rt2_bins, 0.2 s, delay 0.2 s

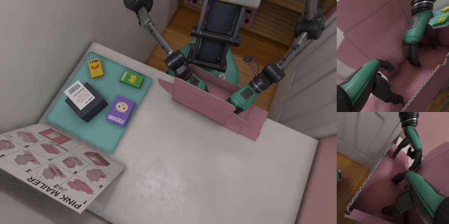R 482 -29 817, 2 0 -100, 30 95 1, 80, tips 15 -1 125, 24 95 126, 6 94 125, -10 40 66, -21 39 60. L 517 113 841, 19 -22 -96, -80 53 -28, 80, tips 14 1 125, 24 -94 125, 7 -94 125, -10 -40 66, -21 -39 59. Base. Camera 852 -42 1696, -27 -8 -96, -27 96 -1

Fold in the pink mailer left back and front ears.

0 128 128 128 128 128 128 32 128 128 128 128 128 128 128 129 128 128 128 128 128 128 128 109 141 151 133 137 90 41 128 128 128 128 128 128 127 130 128 128 128 128 128 128 128 128 128 128
